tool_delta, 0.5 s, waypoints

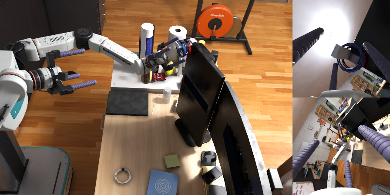R -184 679 753, 77 23 60, 59 12 -80, 116. L 192 851 1119, 68 -70 -24, 60 71 -38, 116. Camera 1426, 4 73 68, 100 -5 0

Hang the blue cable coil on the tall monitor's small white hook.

R500500500500500500500 L524485422
